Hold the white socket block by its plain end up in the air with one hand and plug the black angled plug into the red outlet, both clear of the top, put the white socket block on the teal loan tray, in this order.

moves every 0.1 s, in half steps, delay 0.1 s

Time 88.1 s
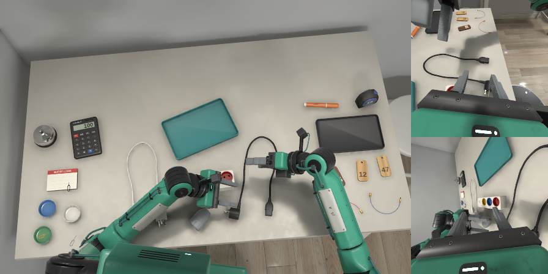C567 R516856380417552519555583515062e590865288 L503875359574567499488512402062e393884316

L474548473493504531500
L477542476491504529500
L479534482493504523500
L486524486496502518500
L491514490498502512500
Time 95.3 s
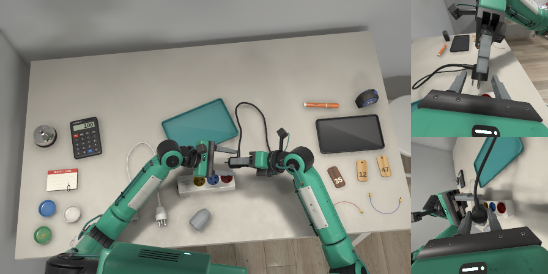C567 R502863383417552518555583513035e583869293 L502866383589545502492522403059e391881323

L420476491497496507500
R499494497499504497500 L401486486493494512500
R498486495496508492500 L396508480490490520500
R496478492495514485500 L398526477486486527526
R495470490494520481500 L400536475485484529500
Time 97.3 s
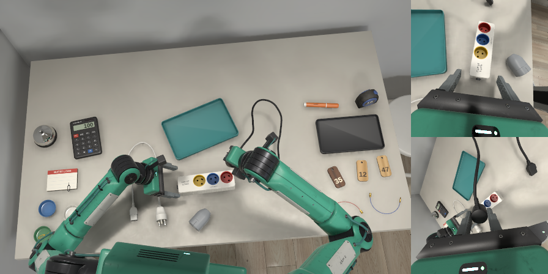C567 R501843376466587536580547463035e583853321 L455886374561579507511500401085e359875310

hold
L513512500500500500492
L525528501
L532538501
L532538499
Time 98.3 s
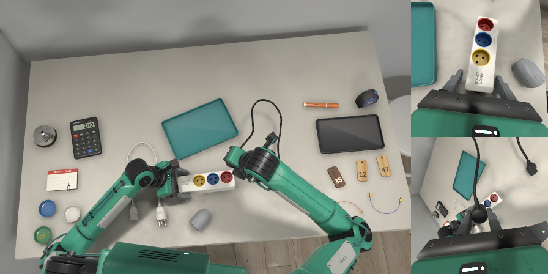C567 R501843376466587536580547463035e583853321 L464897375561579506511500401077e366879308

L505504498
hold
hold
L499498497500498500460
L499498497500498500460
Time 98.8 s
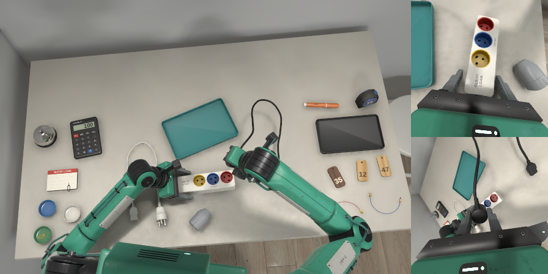C567 R501843376466587536580547463035e583853321 L465898375561579507511500401077e367880308

L501498498500500500460
L500498500500500500490e495496507
L498498499500500500490e495496507
L498498499500500500490
hold
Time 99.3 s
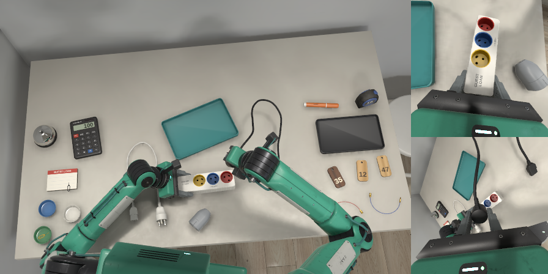C567 R501843376466587536580547463035e583853321 L465898375561579507512499401058e366879309

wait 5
L501498496
hold
hold
L501498498
hold
L500494500502500501500
L500474500504500501500
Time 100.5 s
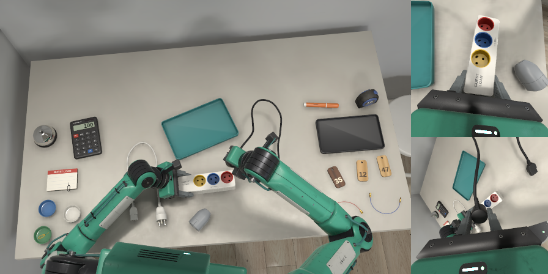C567 R501843376466587536580547463035e583853321 L465898375561579507512500401058e366879309

L501448498505498504500
L501420498511496506500
L501404496517492511500
L501408496523490517500
R499500497 L503424497526490521500
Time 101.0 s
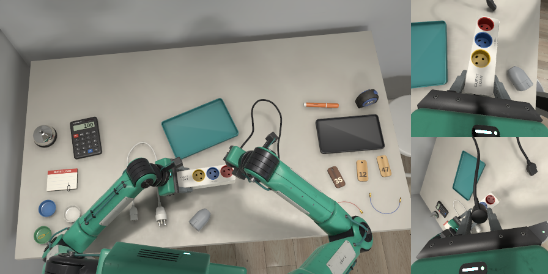C567 R500843376466587536580547463035e583853321 L465881375555582518516511402058e368878314

R496506500 L503432497526490521500e525492548
R492516504 L501436496527488519500e527490548
R488524508 L501440496525488518500e531492544
R488530510 L501448496523490517500e542500531
R490524509 L501458496518494513500e543504516
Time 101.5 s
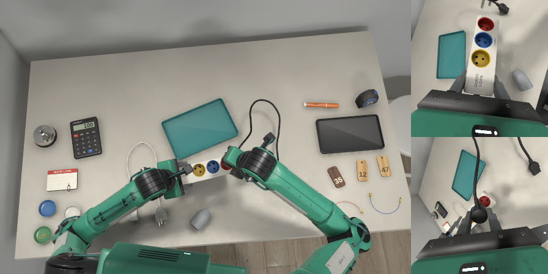C567 R499847378466587536580547463035e582854320 L465864374536583543522537410058e375876326

R493516506 L501472496512496509500e532508506
L501484498e516504502
L499494497e506502500
hold
hold
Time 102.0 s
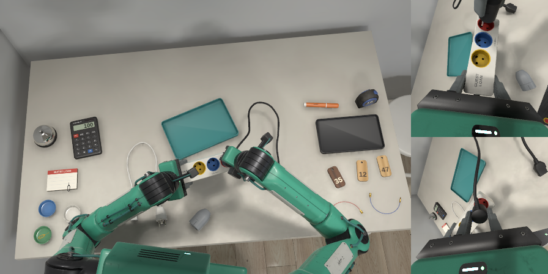C567 R498850380466587536580547463035e581856319 L466859374530582549522545413058e383877328

L499498497503500499500
hold
hold
hold
hold
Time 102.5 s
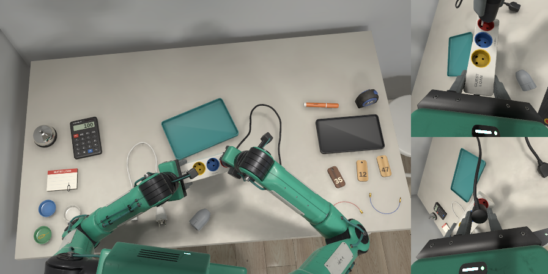C567 R498850379466587536580547463035e581856319 L465860374530581550522545413058e382877328

hold
hold
hold
hold
hold
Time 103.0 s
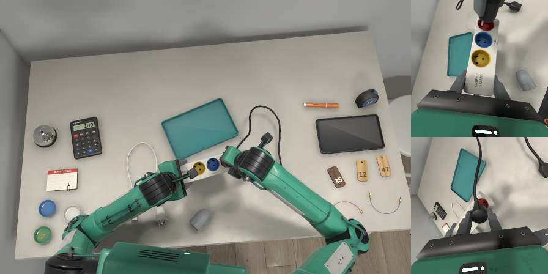C567 R498850380466587536580547463035e581856319 L465860374530581550522545413058e382877328

R504504500
R506512500498502499500
R503516503
R496516505
R493516506500500500500
R492514505
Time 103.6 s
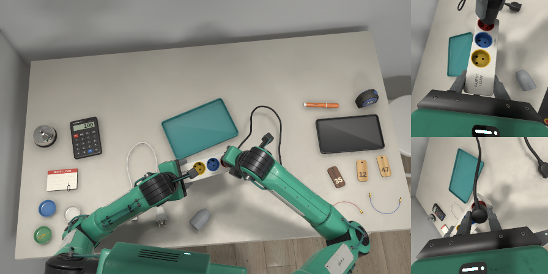C567 R498854381467587536580546462035e581857318 L466860374530581550522545413058e382877328

R492512504
R495508502
R497506501501500503500
R497506501499498502500 L501496498
R496504500495500496500
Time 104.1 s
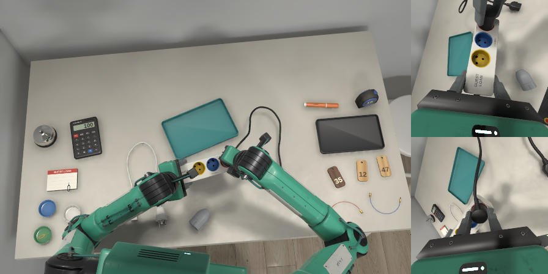C567 R497857382466587536580547462035e581858317 L465860374530581550521545413058e382877328

R496502500495502492500 L501496498501500496500
R498502499502498505500
R501504496509496516500
R500502496502498505500
R496500499492502486500
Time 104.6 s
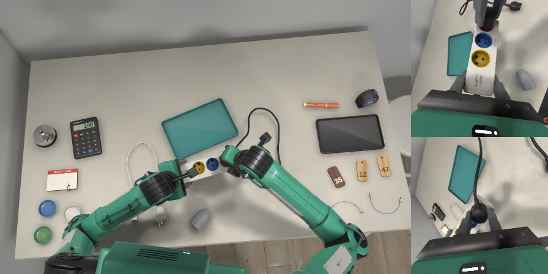C567 R497858383462586536578550463035e581859315 L465860374530582549522545413058e383877328

R495500502497500497500
R498502499508498514500
R502502494507498511500
R500498496500500496500
hold
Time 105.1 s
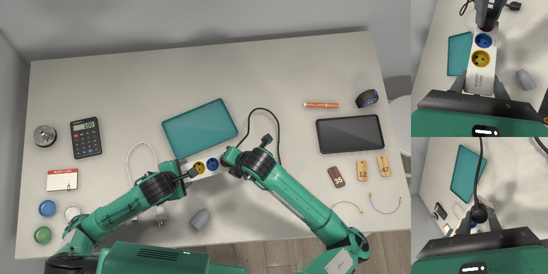C567 R497858382461585536578551464035e582859313 L465860374530582550521545413058e382877328

R496500500
R498500499498500499500
L501494496
hold
hold
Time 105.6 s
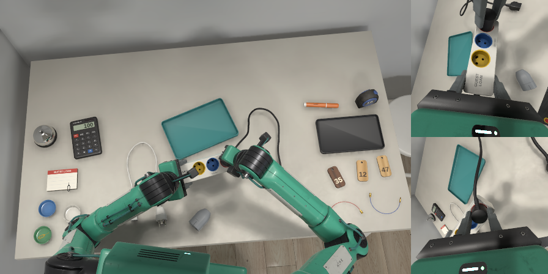C567 R496858383464587535579548463035e581859316 L465860374530582550522545413058e383877328

hold
R500496496
R501494496500500500520
hold
hold
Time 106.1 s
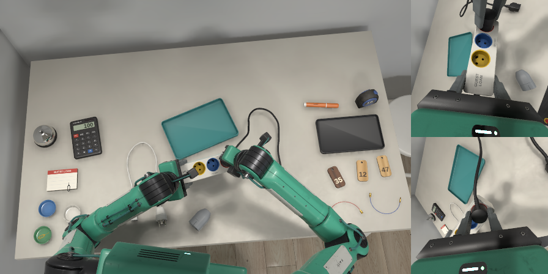C567 R497858383464587535579548462048e581858316 L466860374530581550522545413057e382877328

hold
R501496496502500501540 L501498498499500497500
R507488494501498509540 L501496498494500493500
R509480493501496520534 L499494497489498489500
R511480493500502528500 L499492497480496484500
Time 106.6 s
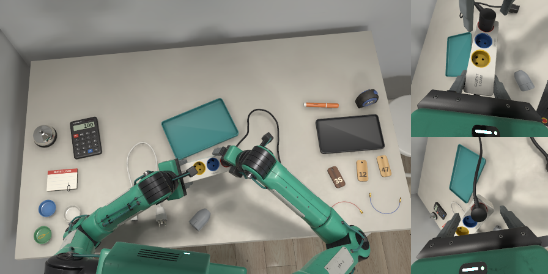C567 R498856382460585535578551463106e582858315 L466859374532582547523541412057e383877327

R509484493496510533500 L499492497475496480500
R508486495496516535500 L499492497474496478500
R506488496498520533500 L497494497472494479500
R503492497501520530500 L499492497472494479500
R499494497505520527500 L500492496472494479500e521508491
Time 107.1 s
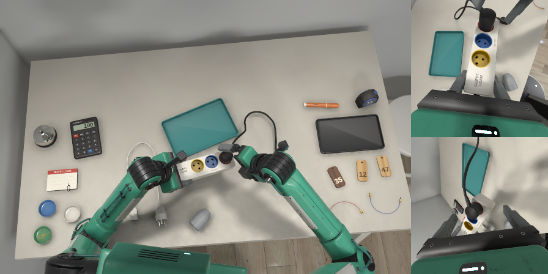C567 R500853381441571539555571455110e585863302 L465858374545585528531514406057e388880324

R497494497508522524500 L500494496474494479500
R495492496509524522500 L500492496474496478500
R493492497511524521500 L500490496472496477500
R489492500515522518500 L500490494472496479500
R489492502518524515500 L500492494472494479500
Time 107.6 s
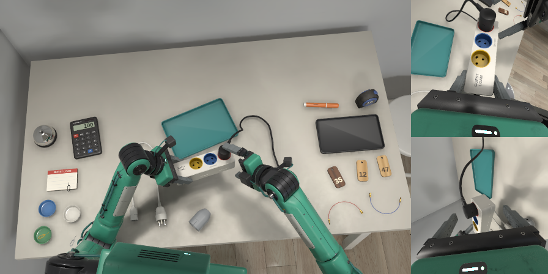C567 R499851381437553557528583453110e581872288 L466857373559580508535483408057e394882321

R489494502517524513500 L502492494472494479500e544510480
R484498509512518507500 L502492494475496480500e560510478
R478504519506512500500 L502494494481498482500e557508479
R476510525497506497500 L501498498490498488500
R476512523493502495500 L500498500496498494500
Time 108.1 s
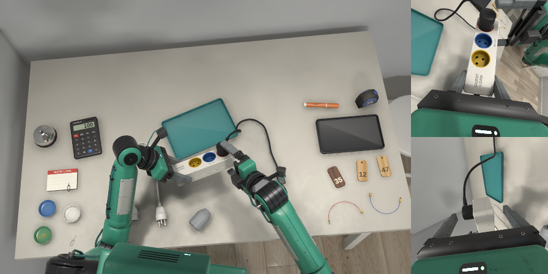C567 R495851384444543571515590458110e570880280 L466856372571570493533457416057e405885315

R480510518495500496500
R485508511499500497460 L499498497499500497500
R494504504501500498460
R498500499500500500460 L501498498500500496500
R501500498500500500460
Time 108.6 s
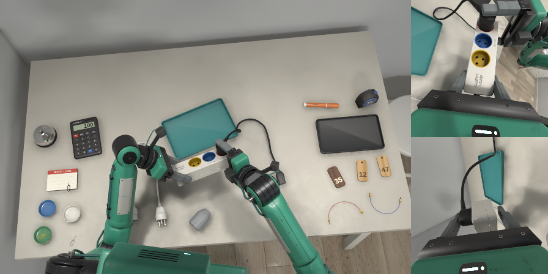C567 R491854388445546570517588456074e565881286 L466856372572568491533455417058e407885315

R499498497500500500460
R499498497498500499460 L499498497
R498496499498500499460
R498498499498500499460
R499498497498502499460
R499498497
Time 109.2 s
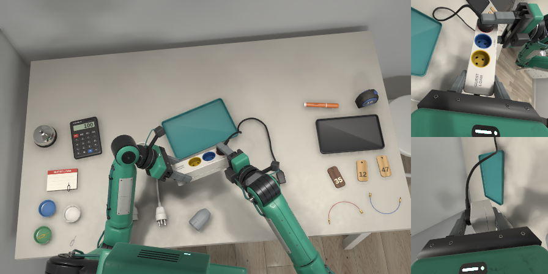C567 R492854388445545570518588457057e566881285 L466856372574567491532453418058e407885314

hold
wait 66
R498498499497500501528
hold
hold
R501498498
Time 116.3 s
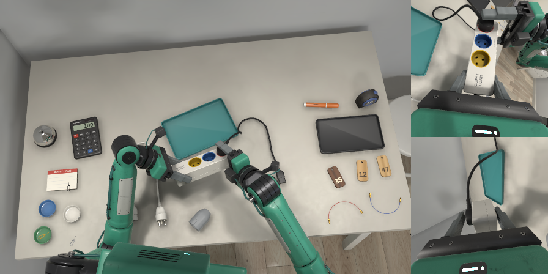C567 R491854388444545570517588456082e566881285 L466856372573568491532454417057e407885314

R501498498498502499505
R507492488
R518482475
R533472459
R546462447
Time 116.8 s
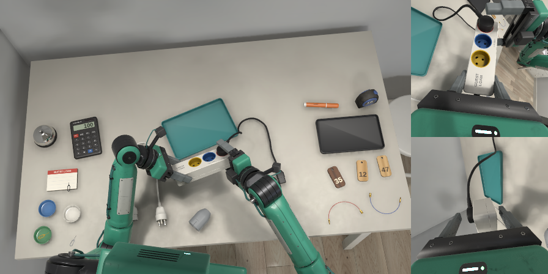C567 R493852386445546570517588455090e567880284 L466856372573568491532454417057e407885314

R558458449e563472468 L498496510506500500500
R568456461 L495498530514500503500e463488531
R578458480 L490498556521500508500e448482547
R581462494 L486500576527500508500e457478552
R578464502 L487498587533502510500e470474551
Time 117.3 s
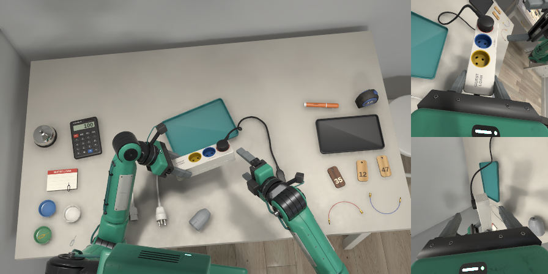C567 R510842376445546570517588455090e583873277 L465856378570571497534463414057e401883320

R572468501 L485498591534502511500
R560472499 L484504594534500511500
R541482498 L481516596533500510500
R523488500 L483532592529500509500
L486550584521500506500e498496510
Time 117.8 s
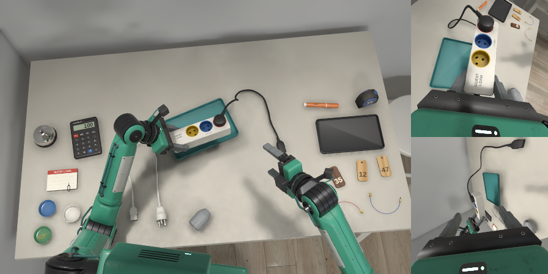C567 R527835376445546570517588455090e595864272 L462858403562576517535492407057e394877331

L487568570514500503500e505502498
L489580558
L489582545
L493578531
L495564519
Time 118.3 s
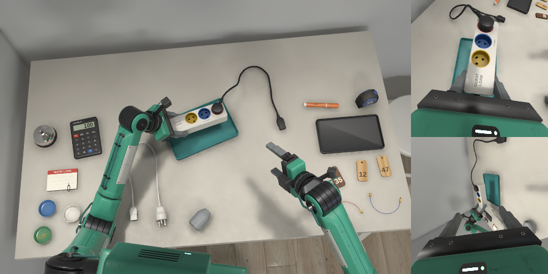C567 R528834376445546570517588455090e596863271 L460876421560577524534503406057e394877332

L497548507
L497528501
hold
hold
hold
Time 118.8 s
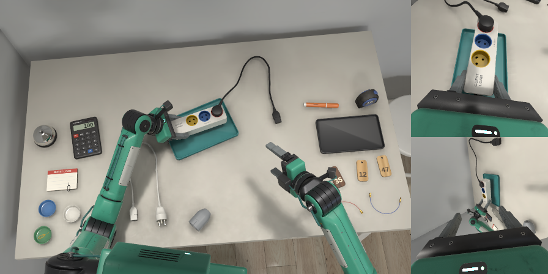C567 R528834376445546570517588455090e596863271 L459888424560577524535503406057e394878329

hold
L499498497
L501508498
L503518497501500496500
L506524496
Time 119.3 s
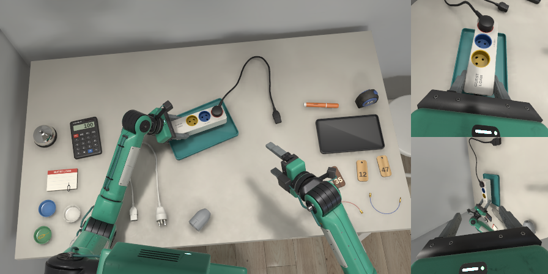C567 R528834376445546570517588455090e596863271 L459889424560577524535503406057e394878329

L504524495501500496500
L503520497
L501516498
L499512497
L498508499
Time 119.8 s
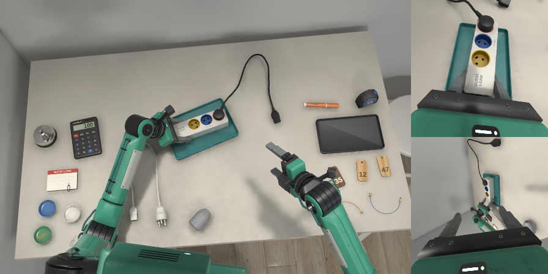C567 R528834376445546570517588455090e596863271 L461895424561576525535503406057e395880327

L498504499
hold
hold
hold
L498498499501500498500
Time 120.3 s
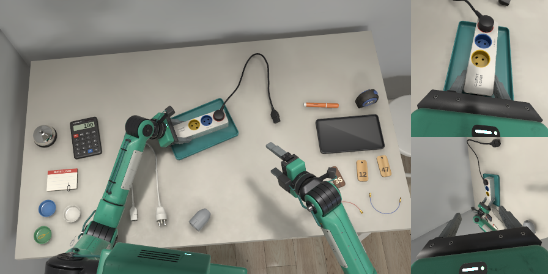C567 R528834376445546570517588455090e596863271 L461896424561575524535502406057e395880326

hold
hold
hold
L499498497501500498500
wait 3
L498498499500500500522
hold
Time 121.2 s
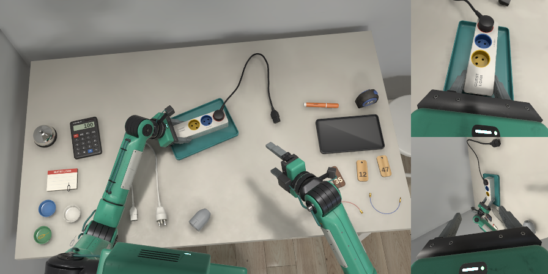C567 R528834376445546570517588455090e596863272 L461896424561575524535502406057e395880326

hold
hold
L497494497503500499505
L488482493
L477466487502500501500
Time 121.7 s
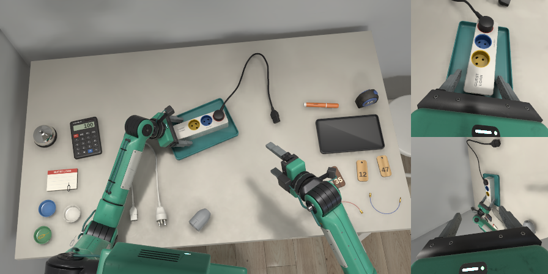C567 R528834376445546570517588455090e596863271 L460896424561575525535502406084e395880326

L464446482
L456428481
L454420481
L459420483
L463426484
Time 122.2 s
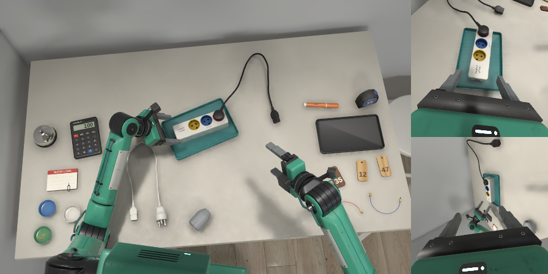C567 R528834376445546570517588455090e596863271 L451880420561575525535503406084e389879326

L468434484
L475450486
L484466492
L493482495
hold
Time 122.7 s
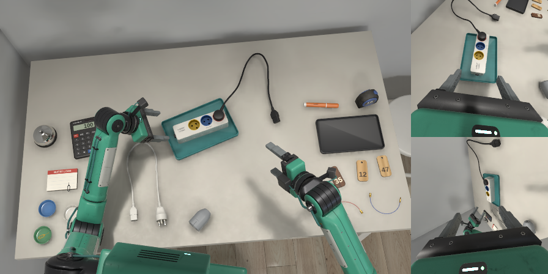C567 R528834376445546570517588455090e596863271 L444866417561575525535503406084e385877329

hold
hold
L498498499
hold
hold
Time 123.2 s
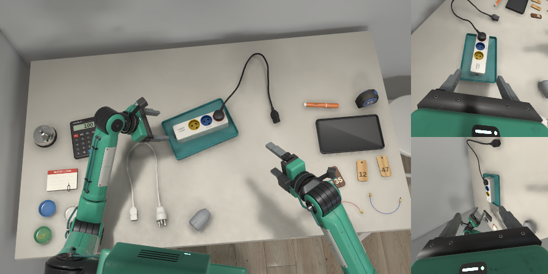C567 R528834376445546570517588455090e596863272 L444866417561575525535503406084e385877330

hold
hold
hold
hold
hold
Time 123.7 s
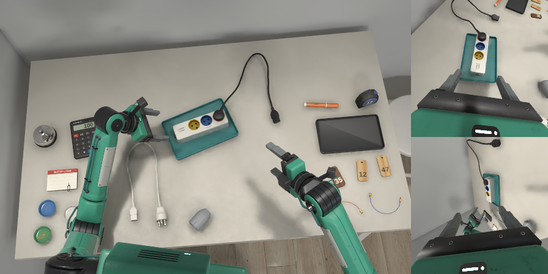C567 R528834376445546570517588455090e596863272 L444866417561575525535503406084e385877330

done
